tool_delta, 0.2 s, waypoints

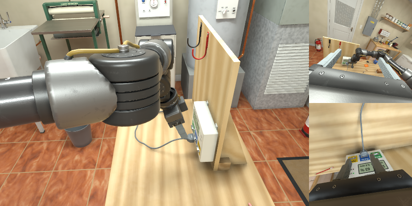R 70 485 528, 35 93 9, -12 -5 99, 55. L -315 8 626, 95 17 -26, -24 -13 -96, 110. Camera 619, -2 59 81, 100 4 0

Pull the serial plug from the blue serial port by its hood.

R503514530508495506500 L500501500500500500500
